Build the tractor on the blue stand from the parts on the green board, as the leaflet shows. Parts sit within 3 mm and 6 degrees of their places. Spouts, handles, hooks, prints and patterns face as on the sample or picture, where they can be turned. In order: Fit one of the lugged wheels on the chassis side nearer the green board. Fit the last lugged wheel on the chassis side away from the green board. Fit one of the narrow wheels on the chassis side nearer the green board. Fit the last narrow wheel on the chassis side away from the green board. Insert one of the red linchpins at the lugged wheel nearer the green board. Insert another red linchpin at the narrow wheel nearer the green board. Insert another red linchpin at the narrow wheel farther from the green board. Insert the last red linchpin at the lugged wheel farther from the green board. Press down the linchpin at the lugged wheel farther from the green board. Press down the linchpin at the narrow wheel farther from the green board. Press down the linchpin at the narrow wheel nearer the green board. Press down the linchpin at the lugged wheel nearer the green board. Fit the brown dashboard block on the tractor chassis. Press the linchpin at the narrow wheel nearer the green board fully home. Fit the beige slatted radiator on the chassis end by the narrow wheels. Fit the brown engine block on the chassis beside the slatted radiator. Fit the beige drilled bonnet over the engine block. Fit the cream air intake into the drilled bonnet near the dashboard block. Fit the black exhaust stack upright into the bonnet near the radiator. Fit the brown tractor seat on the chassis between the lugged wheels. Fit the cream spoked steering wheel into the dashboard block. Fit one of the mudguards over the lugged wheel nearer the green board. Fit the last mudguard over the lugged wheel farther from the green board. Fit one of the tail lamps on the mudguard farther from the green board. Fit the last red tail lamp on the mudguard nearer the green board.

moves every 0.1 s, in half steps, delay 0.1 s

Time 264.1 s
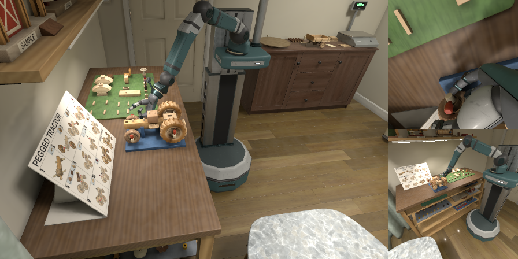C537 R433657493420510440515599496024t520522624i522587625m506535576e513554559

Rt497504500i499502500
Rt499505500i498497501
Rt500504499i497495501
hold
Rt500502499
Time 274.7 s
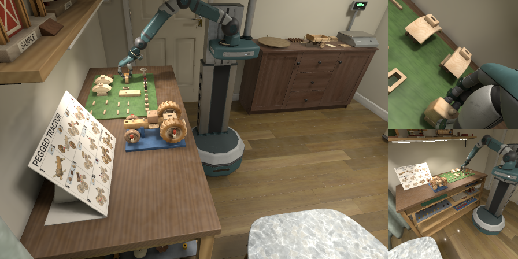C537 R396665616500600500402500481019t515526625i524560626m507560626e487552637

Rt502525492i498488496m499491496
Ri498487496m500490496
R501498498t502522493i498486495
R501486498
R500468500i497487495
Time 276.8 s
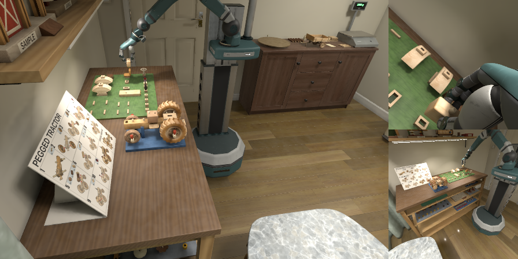C537 R403637613500600500402500480016t515529624i524560626m507561625e500533636

B539500501
B545500501
B551500501
B557500500
B561500500
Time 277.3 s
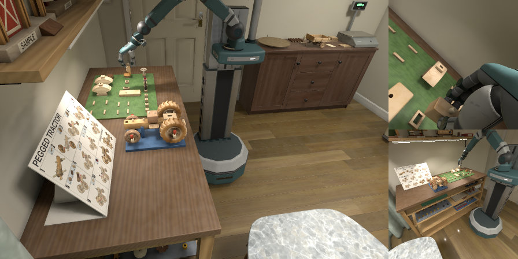C537 R407637591500600500402500480016t515529624i524560626m507561625e504533615

B565500500
B568500501
B572500501
Rt504523492 B573500501
B574500501
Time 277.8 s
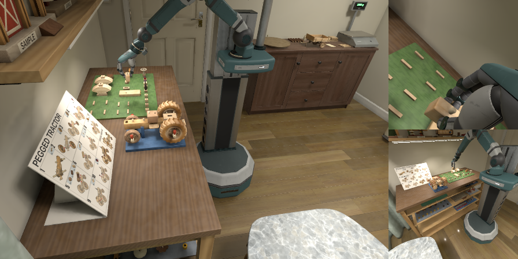C537 R414637557500600500402500480016t515529624i524560626m507561625e511533581

B575500501
B575500501
B573500500
B571500500
B568500500
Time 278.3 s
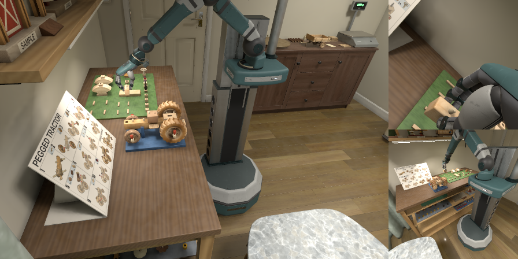C537 R421637518500600500402500480016t516529624i524560626m507561625e519533542

B565500501
B561500501
B556500501
B550500500
B544500500
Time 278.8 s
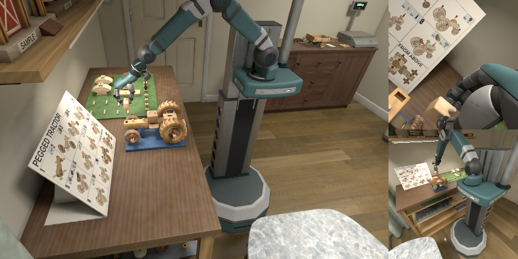C537 R428637485500600500402500480016t516529624i524560626m507561625e525533509

B538500500
B531500501
B524500501
B516500500
B509500500
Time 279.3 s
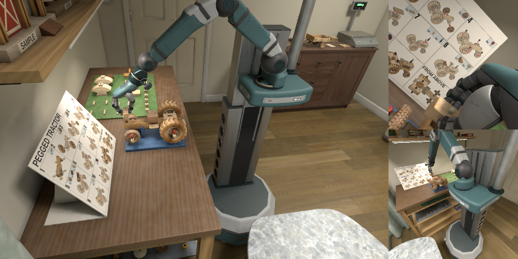C537 R432637466500600500402500479016t516529624i524560626m507561625e529533491

hold
hold
hold
R494500515500502496500
R490504528501506494500
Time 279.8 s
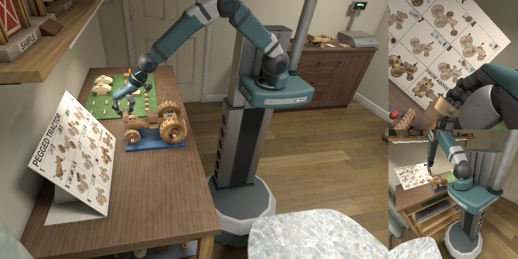C537 R432637464500600500402500479016t516529624i524560626m507561625e529533489

R487510534501506494500
R488514527501506494500
R493514517
R498514508
hold
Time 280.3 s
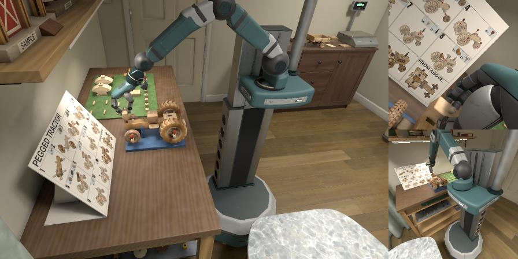C537 R430640471505600501401505484016t516529624i524560626m507561625e526536491

R500502500
R500500500
hold
R500502500
R501508498
R501514498
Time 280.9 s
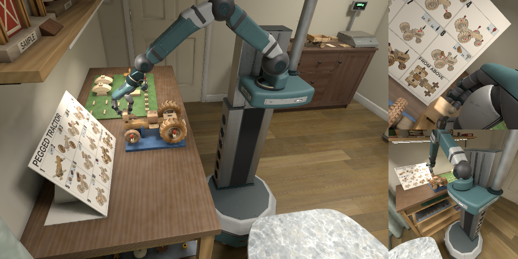C537 R430642471505600501401505484016t516529624i524560626m507561625e526536491

R501516498501500498500
R500514500
R500508500
R500506500
hold
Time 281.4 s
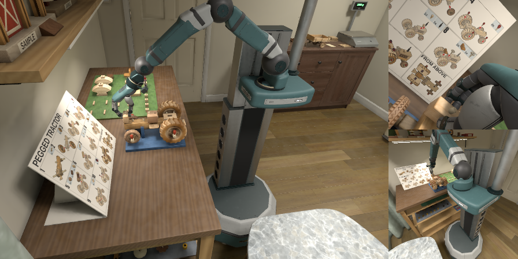C537 R430644471506600501401506484016t516529624i524560626m507561625e525538490

hold
hold
hold
hold
hold
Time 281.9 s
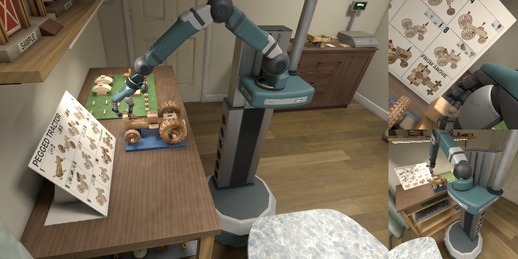C537 R430644471506600501401506484016t516529624i524560626m507561625e525538490

hold
hold
hold
hold
hold
hold
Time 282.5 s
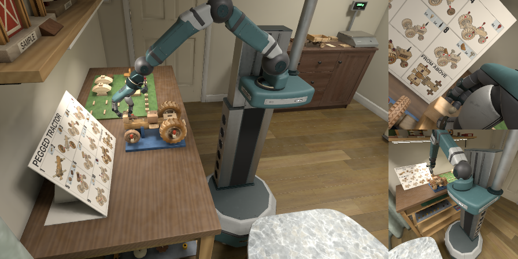C537 R430644471506600501401506484016t516529624i524560626m507561625e525538490

R500508500
R502512501
R502514501500500500500
R502516501
R502516501500500500500
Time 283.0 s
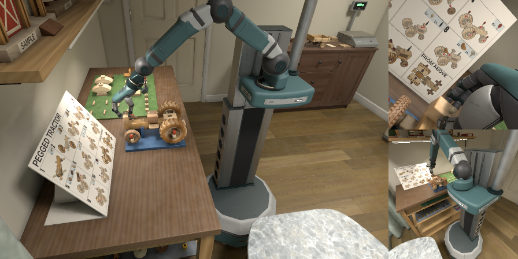C537 R430645471505600501401505484016t516529624i524560626m507561625e524538490

R502518501
R502518501
R502518501
hold
hold
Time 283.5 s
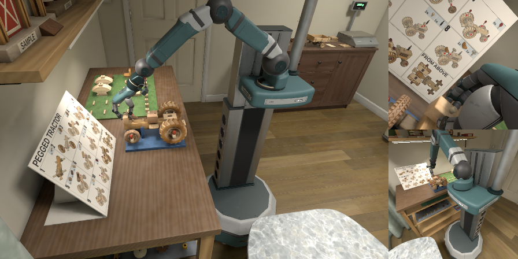C537 R429646471505600501401505484016t516529624i524560626m507560625e524539490

R502508501
R502504501
R502502501
hold
hold
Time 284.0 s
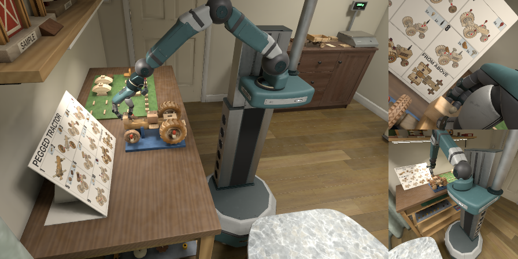C537 R429646471505600501401505484016t516529624i524560626m507560625e524539490

R502506501t504528489i497484494m498488495
R502510501499500502500t504530488m498487494
R502512501
R502516501
R502518501
R502518501500498500500
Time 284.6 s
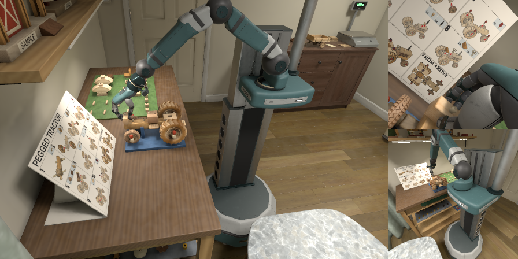C537 R429647471504600500401504484015t516530624i524560626m505560625e524539490

R502516501
Ri496483493m500488495
R504504505
R504496505501500498500
R503496504
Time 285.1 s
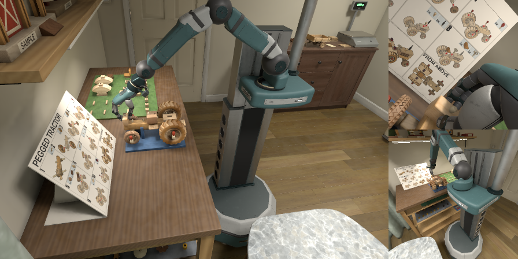C537 R429647471503600501401503483015t517530624i523560626m506560625e524539490

hold
hold
Rt502529488
hold
Rt502523492i498487495m500491496
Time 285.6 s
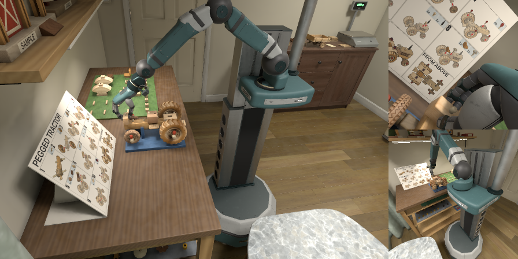C537 R430647471504600501401504483015t516530624i523560626m506560625e524539490

Rt501508498i500495499m500497499
Rt500499500i500501500m500501500
Rt500497500i500503500m500503500
Rt500496500i499505500m500505500
Rt500492500i500512499m500511500
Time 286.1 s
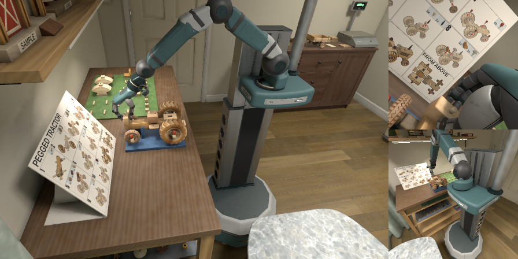C537 R430647471504600501401504483021t516527624i523563626m506563625e524539490

Rt499494500i500509499m500508500
Rt499497500i501505500
R500496500t499500500
R500478500t500501500
R500456500t500501500
